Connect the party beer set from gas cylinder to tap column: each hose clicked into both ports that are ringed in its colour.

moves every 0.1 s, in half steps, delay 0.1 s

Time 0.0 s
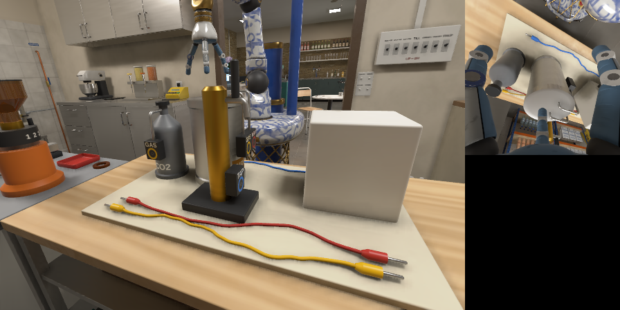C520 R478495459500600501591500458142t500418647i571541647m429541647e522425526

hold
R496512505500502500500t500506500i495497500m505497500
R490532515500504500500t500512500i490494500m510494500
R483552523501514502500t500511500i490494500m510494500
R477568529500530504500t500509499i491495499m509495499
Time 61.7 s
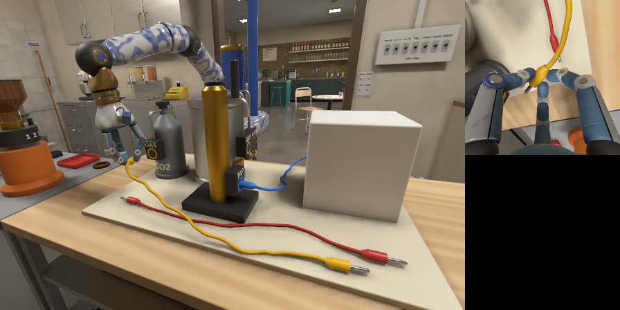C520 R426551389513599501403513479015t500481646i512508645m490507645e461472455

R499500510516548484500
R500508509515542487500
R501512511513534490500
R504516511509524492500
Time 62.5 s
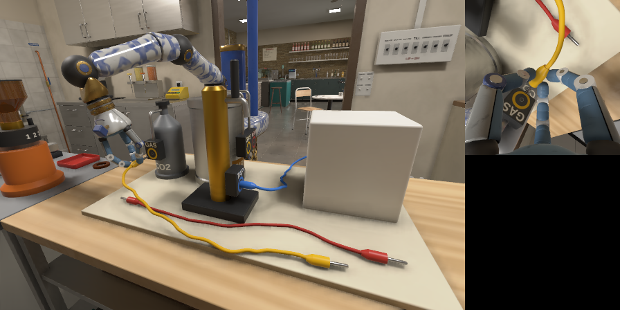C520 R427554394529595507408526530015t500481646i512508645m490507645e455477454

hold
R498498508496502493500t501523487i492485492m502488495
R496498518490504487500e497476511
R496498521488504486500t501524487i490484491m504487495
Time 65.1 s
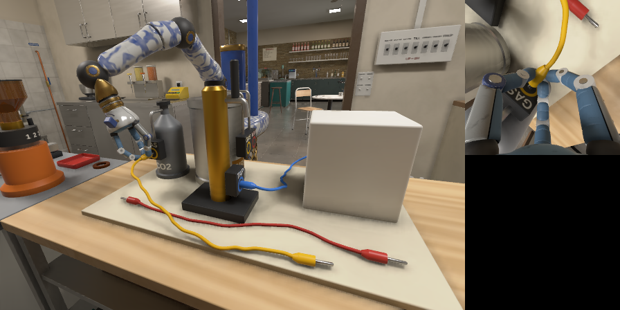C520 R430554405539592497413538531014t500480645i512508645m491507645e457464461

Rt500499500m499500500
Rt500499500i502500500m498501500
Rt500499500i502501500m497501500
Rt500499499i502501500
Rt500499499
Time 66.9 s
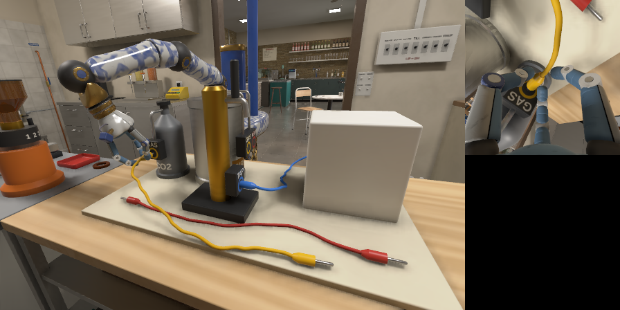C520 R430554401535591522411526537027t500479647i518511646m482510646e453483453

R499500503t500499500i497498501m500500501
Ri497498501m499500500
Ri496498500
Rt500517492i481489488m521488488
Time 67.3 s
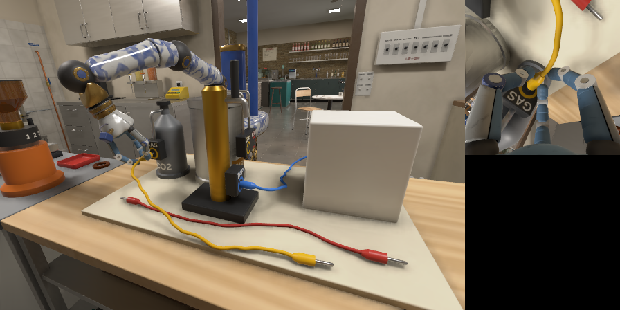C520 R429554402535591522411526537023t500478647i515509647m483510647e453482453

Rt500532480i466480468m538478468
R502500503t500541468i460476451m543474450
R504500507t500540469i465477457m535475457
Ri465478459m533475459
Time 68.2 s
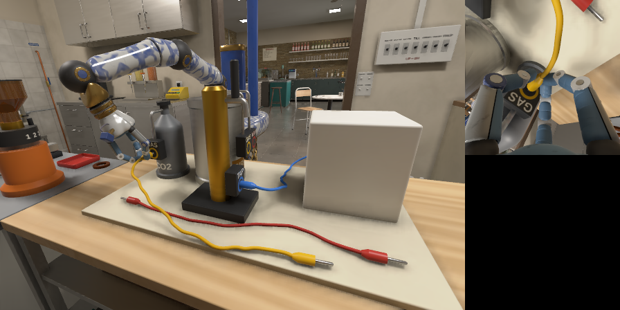C520 R430555402535591522411526537007t500482645i506505642m497508641e454481453

R509500532
R508500530
R503500517
R500500504
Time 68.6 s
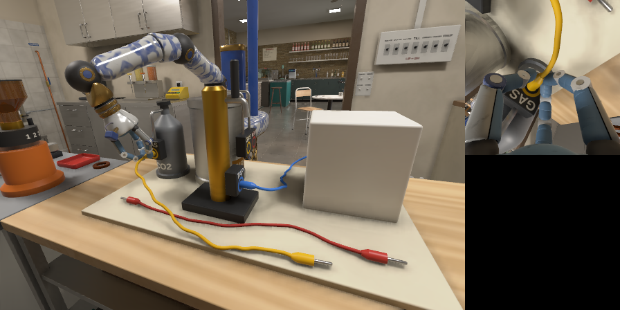C520 R431555405535591521411526537007t500482645i506505642m497508641e456477454

R498500501
R496500498
R494500494
hold
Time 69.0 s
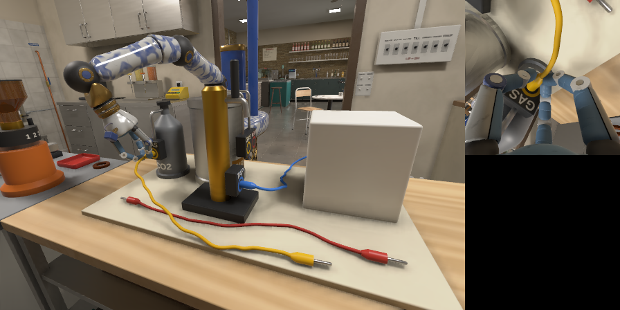C520 R431555404535591522411526537007t500482645i505505641m496508642e455478454

Rt500538471
Ri467479460
hold
Rt500536473i467479461m533476460
R499500498t500527482i475484475m525481474
R497500495t500507496i497497497m503495496
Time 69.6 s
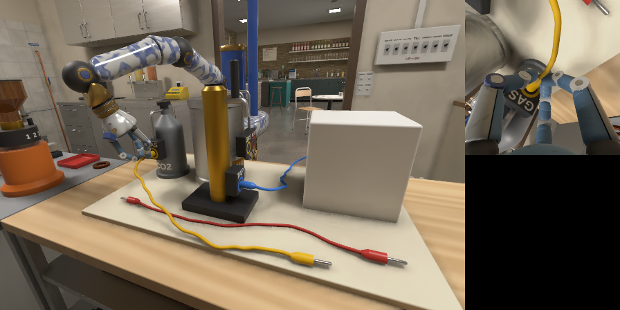C520 R430555404535591522410526536005t500484644i504504641m496508642e455479454

R495500491t500492502i516508505m484506504
R493498488t500489503i520509506m482507505
R489486485t500489503i523510506m485505505
R487470485500502500500t500495501i510505502m492502502
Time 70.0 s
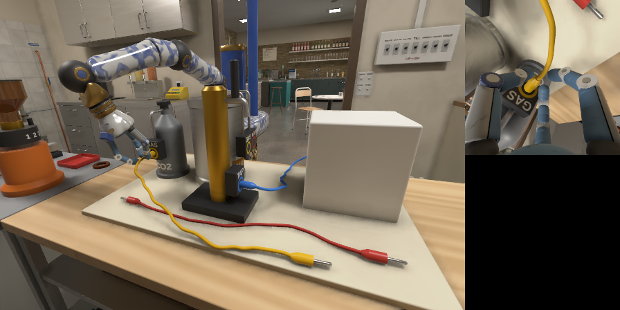C520 R429554402535591522410526536029t500475646i519511646m482512646e453482453

R483460482499508503500i502501500
R482458480499516507500t500501500
R484456479497528515500t500501500i498499500
R485456478497538523500
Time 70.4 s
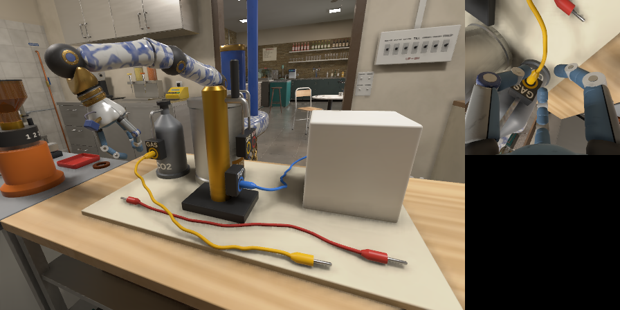C520 R426547398534592520412523542038t500473647i524514647m478513647e448486454

R488456479495548524500
R485456478493556525500
R484460477490560524500
R484464472488560523500e546458508
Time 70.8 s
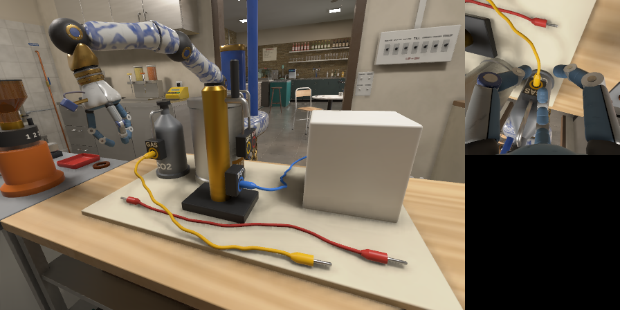C520 R422536392520598504433510574037t500473647i523513647m477513647e454475456

R481468470484562521500e545466507
R478472469482562517500
R472474467480560514500
R470476464479558512500
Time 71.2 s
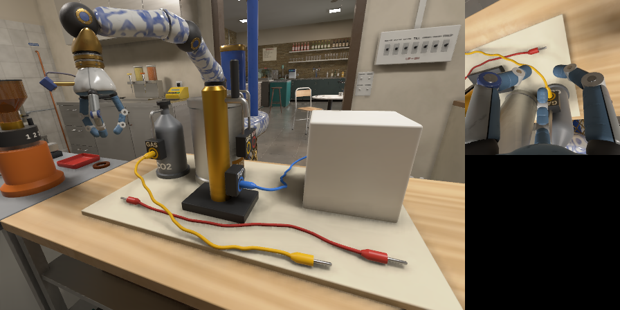C520 R416530385504599487473514595037t500473647i523513647m477513647e463467457

R470478464480552509500
R471480466481540506500
R471482468487526505500
R475484473494514501500
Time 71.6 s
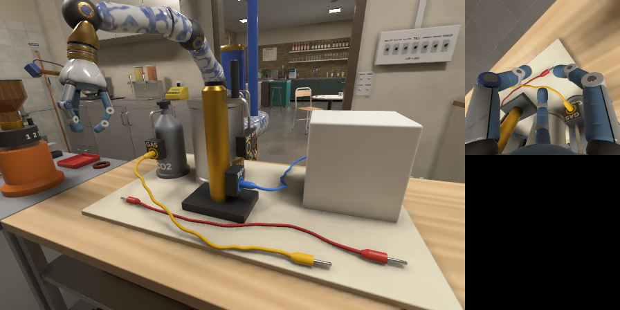C520 R409525377491596474506527596037t500473647i523513647m477513647e465466458

R487492485
R495498496498500501500
hold
hold
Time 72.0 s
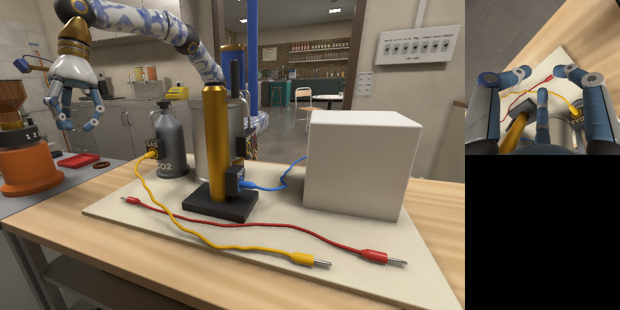C520 R407523374489596473510529595037t500473647i523513647m477513647e461470456

R500500500500500500500
B500503500
B500507500
B500512500
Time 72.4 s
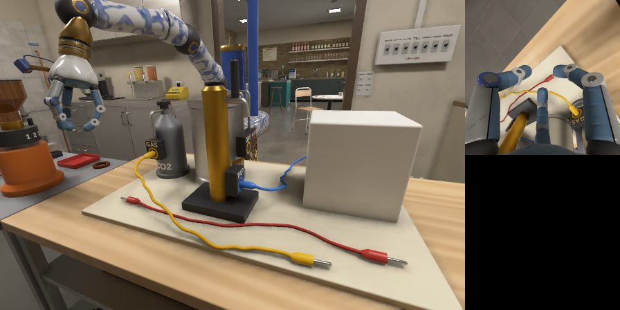C520 R407523374489596472510529595037t500473647i523513647m477513647e462469456

B499517499
B499522499
B499527499
B499531499
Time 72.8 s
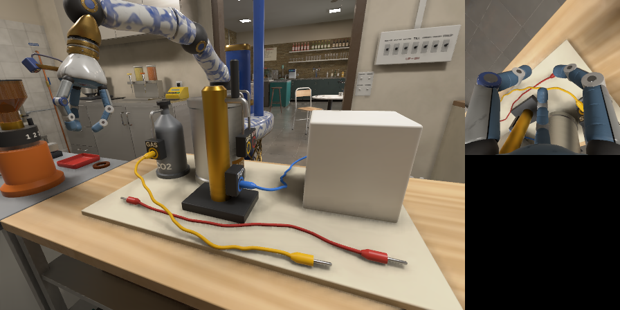C520 R415523371489596472510529595037t500473647i523513647m477513647e468469454

B499535499
B499539499
B499543499
B498546499
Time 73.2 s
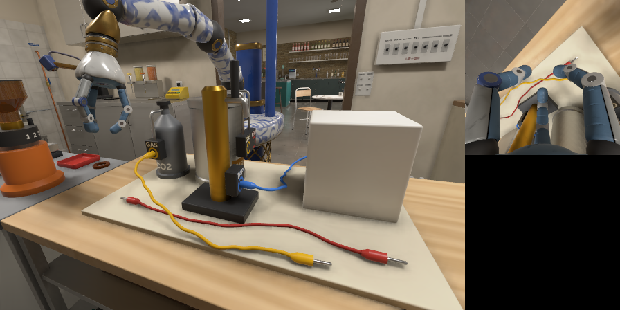C520 R429523365489596473511529595037t500473647i523513647m477513647e482469448

B498549498
B498551498
B499552498
B499554499
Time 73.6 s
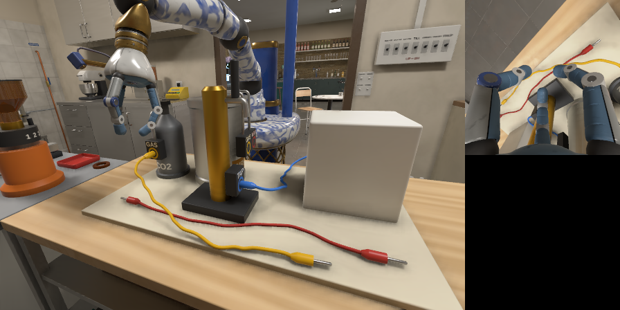C520 R449523357489596473511529595037t500473647i523513647m477513647e502469440

B498556498
B498556498
B498556498
B498555499
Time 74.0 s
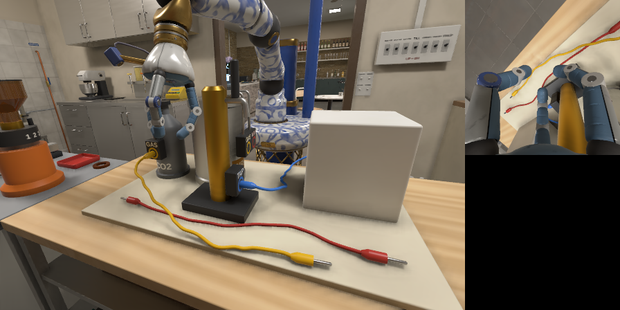C520 R471523348489596473512529595037t500473647i523513647m477513647e524469430

B498555499
B499553498
B499551498
B498549499
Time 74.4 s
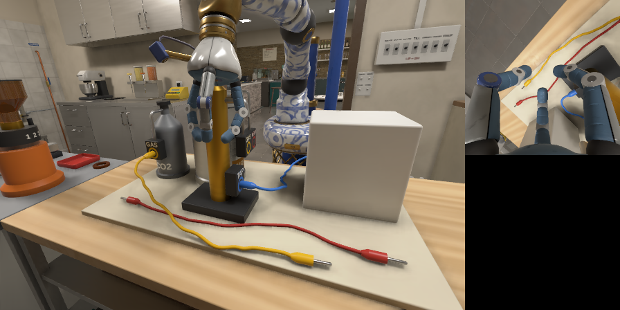C520 R492523338489596473512529595037t500473647i523513647m477513647e546469421

B498547499
B499544498
R497500499 B499540498
B499536499
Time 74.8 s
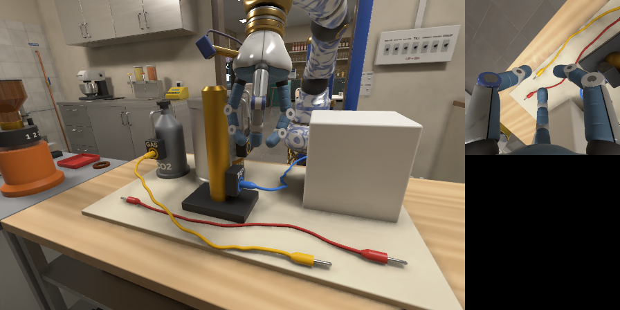C520 R510523331488596473512529595037t500473647i523513647m477513647e564469413

B499532500
B499528499
B499523499
B499518499
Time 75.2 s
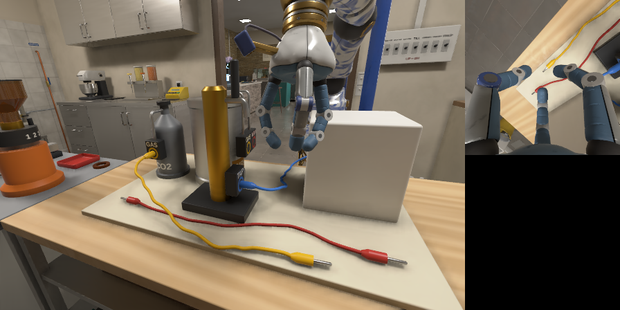C520 R522523325488596473513529595037t500473647i523513647m477513647e577469407

B500513500
B500509500
hold
hold
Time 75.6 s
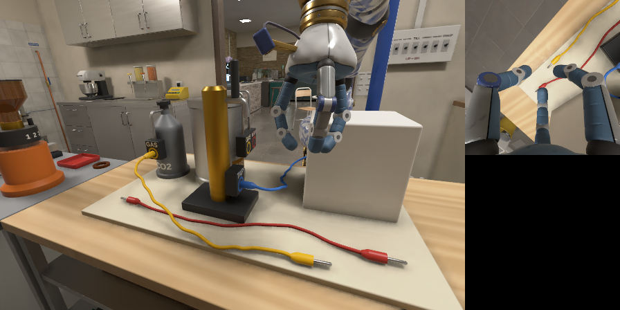C520 R526523323488596473513528595037t500473647i523513647m477513647e583469404

hold
hold
hold
R502522503
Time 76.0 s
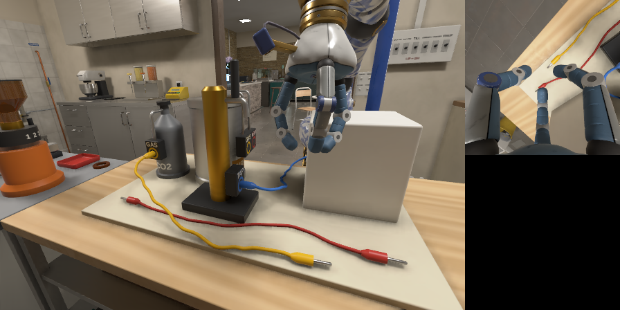C520 R526523323488596473513529595037t500473647i523513647m477513647e583469404

R506548506
R509570508501500497500
R509586511502502492500
R506600515505508481500
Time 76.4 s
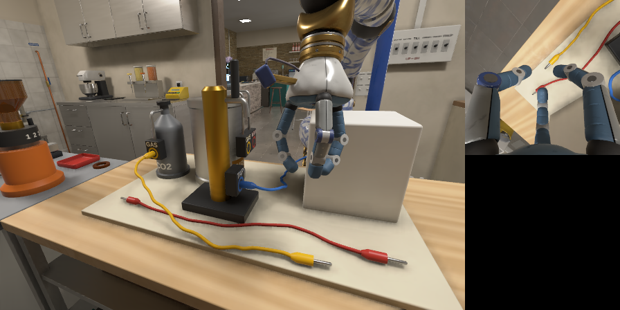C520 R528535325490596473513528595037t500473647i523513647m477513647e586469403

R503602517510514474500
R499594514510516474500
R497580511507512480500
R497562506503508489500
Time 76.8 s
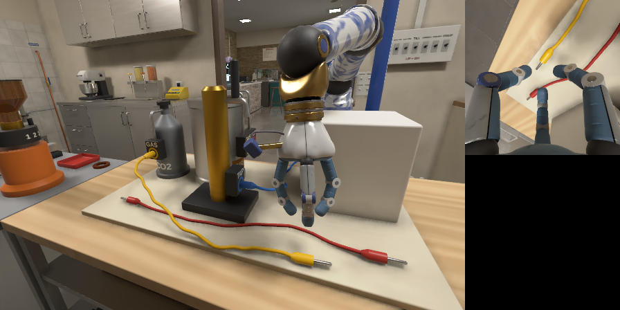C520 R529557328505598480527518595037t500473647i523513647m477513647e580479401

R499544503502504495500
R500522500
R500506500
hold
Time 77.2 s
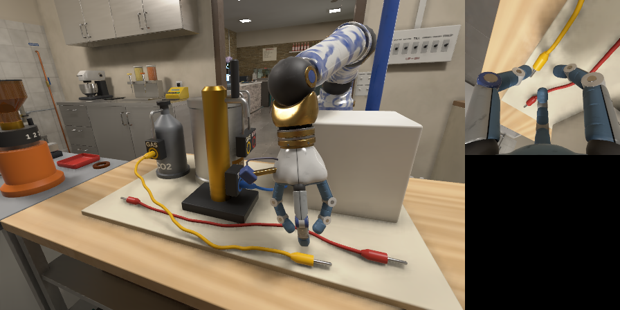C520 R528565329509598481530516594037t500473647i523513647m477513647e576486400

hold
R499510498
R495522496500502500500
R497530495
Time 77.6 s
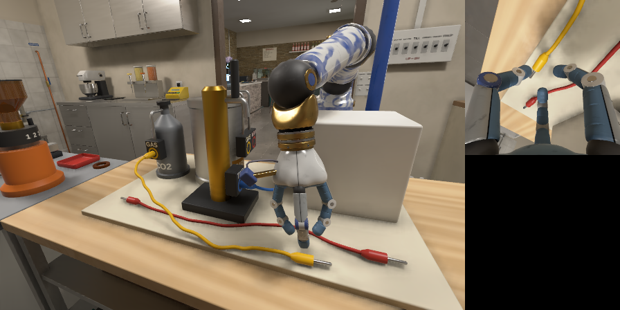C520 R528567329508598481530516594037t500473647i523513647m477513647e576486400

R499532494500502500500
R502532495
R502526495
R502520496
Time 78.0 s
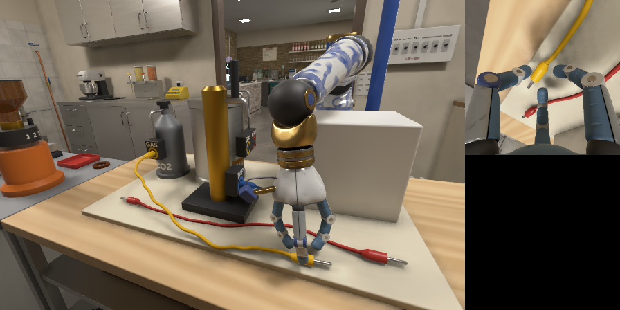C520 R528574327508598481531515594037t500473647i523513647m477513647e574492399

R501514497
hold
hold
hold
Rt500506500i497498501m505497500
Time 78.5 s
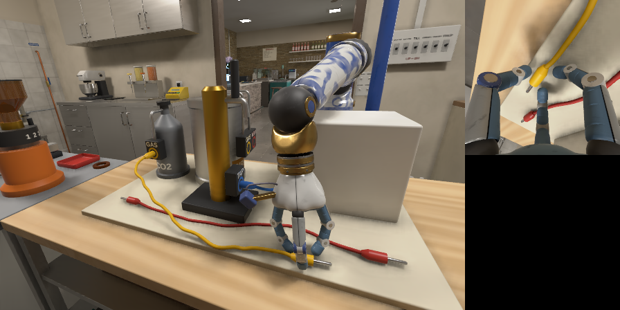C520 R528576327508598481531515594036t500473647i522513646m477513647e574494399

R503506498t500512500i492495501m510494500
Rt500513500i491494501m511494500
Rt500503500i491494500m505497500
Rt500503499i499499499m502498499
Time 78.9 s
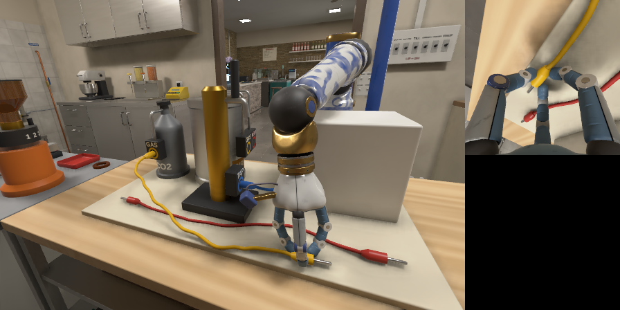C520 R528575327508598481531516594021t500482648i516510647m485510648e574494399

Rt500507496i494496496m506495496
Rt500512495i490494494m511492494
R502506499t500514493i487492492m513490492
Rt500513494i487491493m511490493
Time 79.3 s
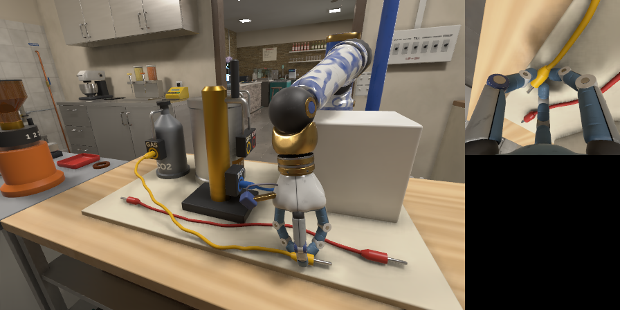C520 R528576327508598481531516594017t500483647i514510646m488510646e574494398

Ri489491494m507490495
R502506499i490490494m505489495
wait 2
R504508500
Ri491489494m504488495
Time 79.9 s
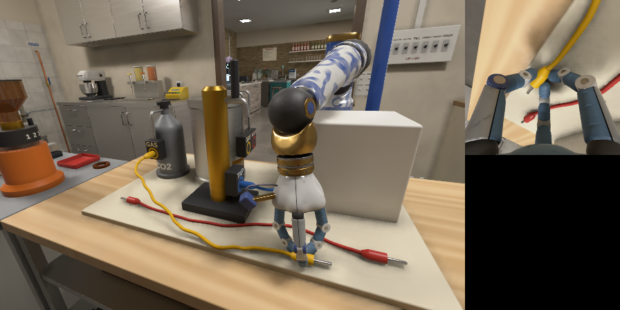C520 R528576327508598481531516594015t500483647i513510645m490510645e573494399

hold
hold
Ri492490495m503488496
R502504499
R502498499
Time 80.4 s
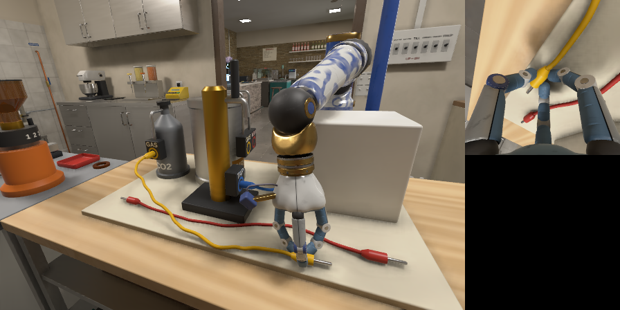C520 R528576327508598481531516594015t500482647i513509645m490509645e574494398

R503492498
R502484499
R500482500t500515493i494490495m503489496
hold
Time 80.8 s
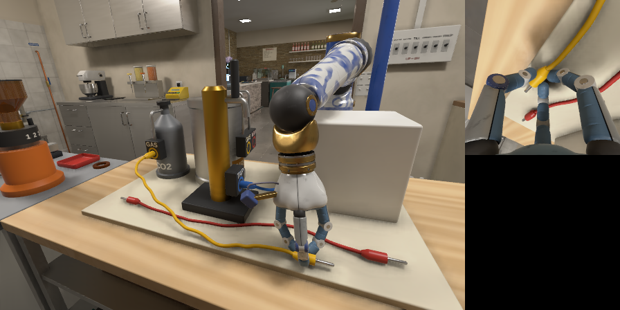C520 R528574327508598481531516594015t500482647i512509645m489508645e574493399

Ri495489495
hold
hold
R501504502
R500508500i496489496m503490497
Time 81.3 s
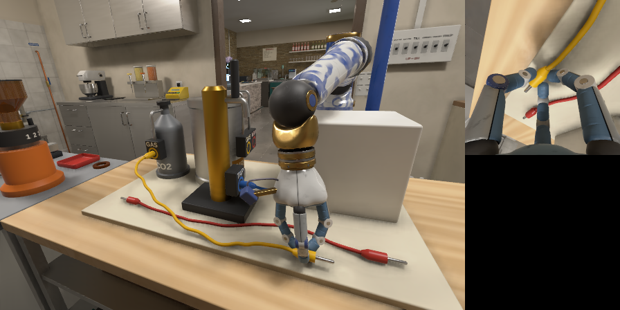C520 R528573327508598481531516594015t500482647i512509645m489508645e574492399

R500510500
R500508500
hold
R500502500
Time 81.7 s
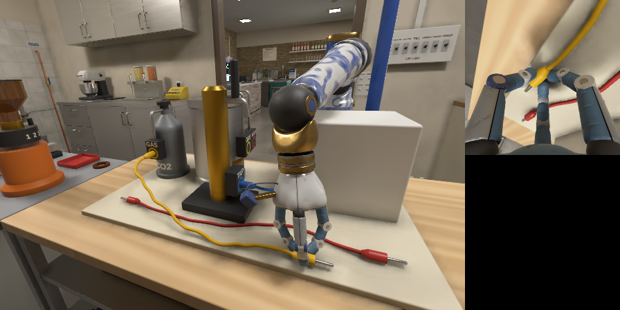C520 R528575327508598481531516594015t500482647i512509645m489508646e574493399

hold
hold
Rt500512495i497492497m503494498
Rt500504498i499497499m501497499
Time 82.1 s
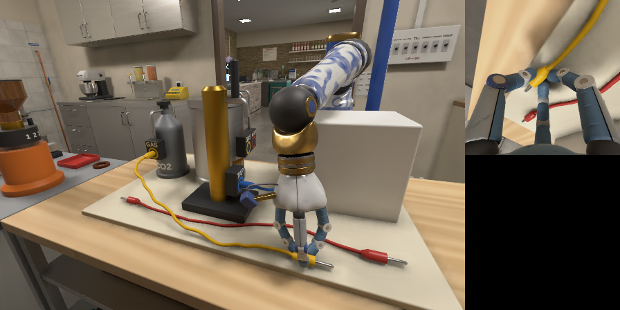C520 R528576326508598481531516594015t500482647i512509645m489508646e574494399

Rt500499500i501500500m499500500
Rt500499500i501500500m499501500
R501498502t500499500i502501500m498501500
R500496500t500498500i502501500m497501500
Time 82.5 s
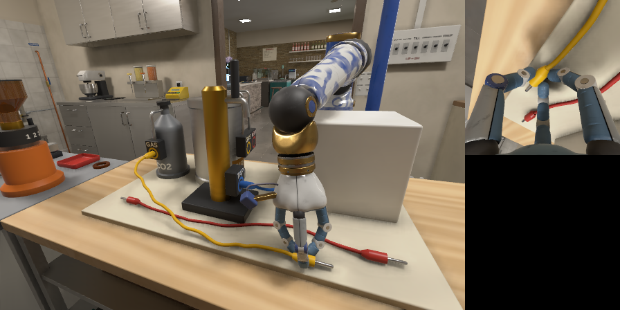C520 R528575327508598481531516594018t500480648i513509646m489508646e574494399

R500486500t500495499i506503500m493503500
R500476500t500494499i508503500m491504500
R500470500i506502501m492504501
R500470500t500498500i504501501
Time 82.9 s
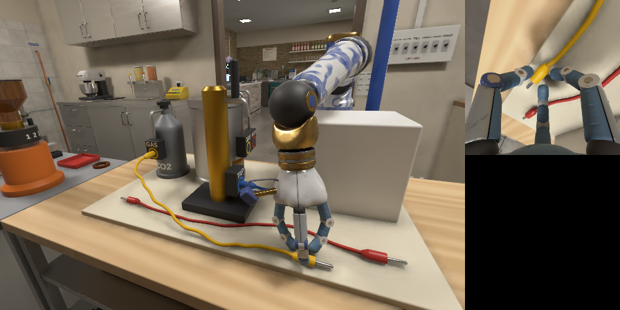C520 R528573327508598481531516594029t500475647i519512646m483511646e574492399

R500480500
Re503502498
Rm499500500
hold
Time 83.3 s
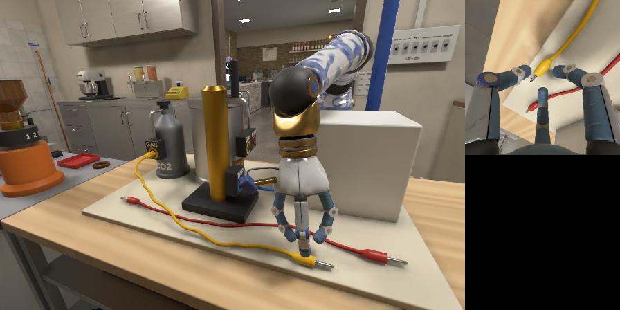C520 R528568327508598481531516594036t500473647i522513646m478513647e574490399

R499502503
R500512504500506500500
R500520504500512500500
R501526502500512500500
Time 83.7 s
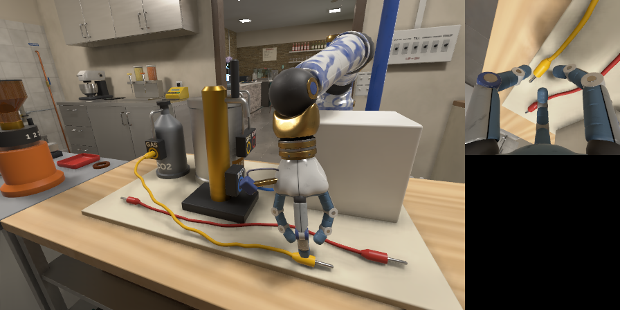C520 R528570327508598481533516593037t500473647i522513647m477513647e575490399

R502528496500508500500
R502524496
R501514497
R502506499
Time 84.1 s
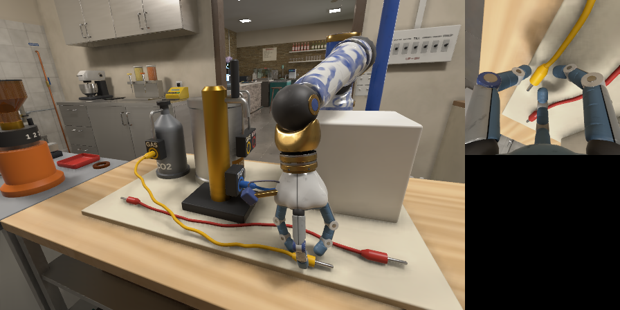C520 R529575327507598481539515591037t500473647i522513646m477513647e576493398

hold
Ri502501501
hold
Rt500504500i499500501m502498500
Rt500509500i494497501m507496500
R501506497t500513500i491495501m510494500
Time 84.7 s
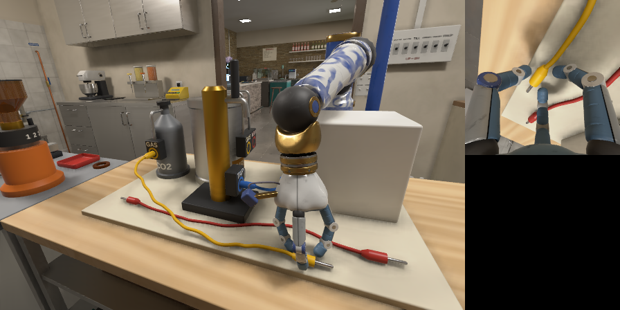C520 R529576327506598481539515591036t500474647i522513646m478513647e576493398

Rt500506500i490494501m510494500
Rt500500499i496497500m501500500
Rt500505498i497498498m503497498
Rt500511496i493496495m507494495
